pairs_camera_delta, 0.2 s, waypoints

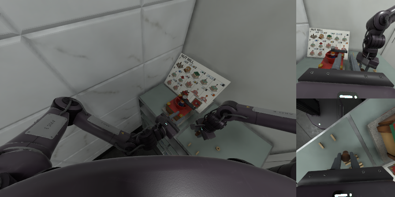R 316 223 650, 0 57 82, -18 -81 56, 26. L 162 89 527, 78 -39 48, 61 65 -46, 26. Base. Camera 741, 0 -58 -82

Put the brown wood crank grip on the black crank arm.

R: position x=+8 y=-44 z=-38 rotation rx=+0.0 ry=-5.7 rz=-8.8 grip=-26 | L: position x=+0 y=+1 z=-1 | base forward=+0 left=+0 turn_left=+0.0
